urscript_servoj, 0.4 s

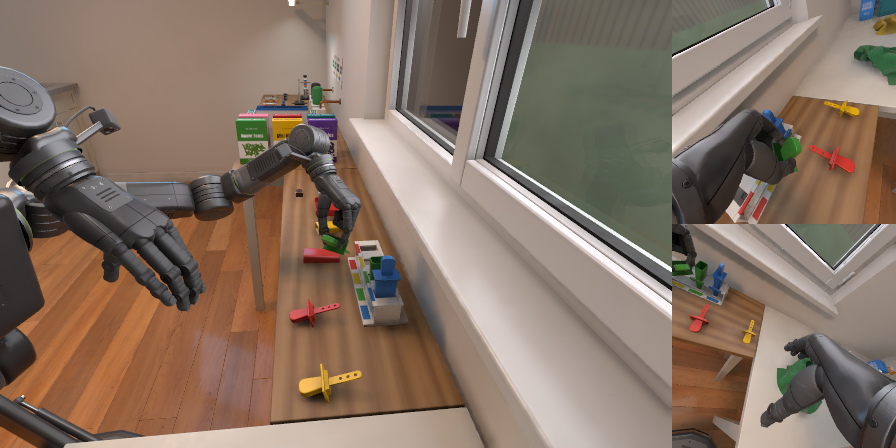R joints 131 12 -82 101 -94 98 -91, 434 47 262, 0 0 -100, 100 0 0, 96, tips 15 -12 123, 21 106 124, 4 106 125, -13 107 122, -28 104 102. L joints 73 52 -25 73 85 -87 -8, 593 369 150, -4 -32 -95, -91 40 -10, 10, tips 15 -30 124, 15 -64 125, 7 -45 63, -10 -43 56, -22 -42 51. Torso joints 183. Camera 723 -244 539, -17 86 -49, 98 21 2
servoj([2.2892, 0.2012, -1.4247, 1.7585, -1.6337, 1.7133, -1.5943]) # right
rq_move(0) # right
set_thumb([0.015, -0.012, 0.123]) # right
set_index([0.021, 0.106, 0.124]) # right
set_middle([0.004, 0.106, 0.125]) # right
set_ring([-0.013, 0.107, 0.122]) # right
set_little([-0.028, 0.104, 0.102]) # right
servoj([1.2822, 0.9017, -0.4358, 1.2824, 1.4845, -1.5231, -0.1400]) # left
rq_move(229) # left
set_thumb([0.015, -0.030, 0.124]) # left
set_index([0.015, -0.064, 0.125]) # left
set_middle([0.007, -0.045, 0.063]) # left
set_ring([-0.010, -0.043, 0.056]) # left
set_little([-0.022, -0.042, 0.051]) # left
set_torso([0.183])

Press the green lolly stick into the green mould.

servoj([1.2843, 0.8672, -0.3426, 1.1619, 1.5223, -1.4174, 0.1271]) # left
rq_move(255) # left
set_thumb([0.017, -0.044, 0.120]) # left
set_index([0.018, -0.049, 0.120]) # left
set_little([-0.021, -0.041, 0.052]) # left
